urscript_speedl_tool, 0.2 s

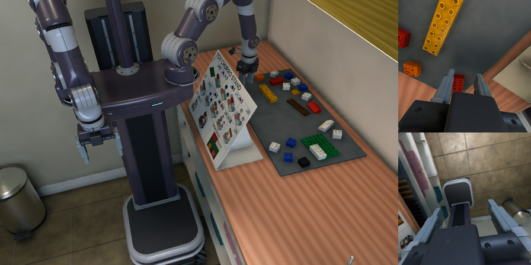R -343 750 766, 0 100 0, -96 0 -27, 94. L 165 908 1367, -5 100 6, -77 0 -64, 43. Base. Camera 975, -4 66 75, 100 6 0

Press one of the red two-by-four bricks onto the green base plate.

speedl(in_tool([-0.002, 0.000, -0.001, 0.00, 0.00, 0.00]), a=5) # right
rq_move(0) # right
speedl(in_tool([-0.206, -0.051, 0.040, -0.03, -0.01, -0.12]), a=5) # left
rq_move(138) # left
set_base([0.000, 0.000, 0.00])
